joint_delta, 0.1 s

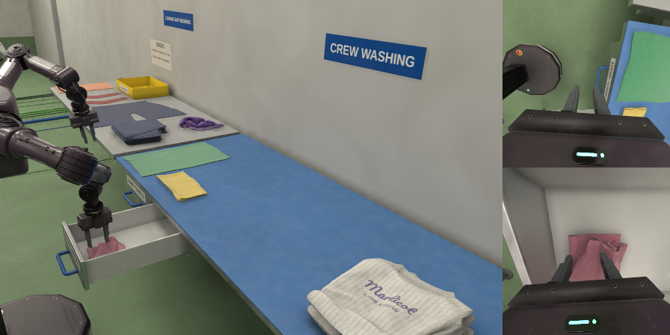R joints 80 65 -117 126 -62 -25 53, 296 -243 745, 0 0 -100, 100 7 0, 53. L joints 134 49 -122 127 -73 16 73, 417 192 991, 14 0 -99, 99 -2 14, 25. Torso joints 687. Base. Camera -20 -1670 1629, 53 75 -39, 82 -57 2

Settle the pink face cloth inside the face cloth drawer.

R488493497488515494488483 B500500500
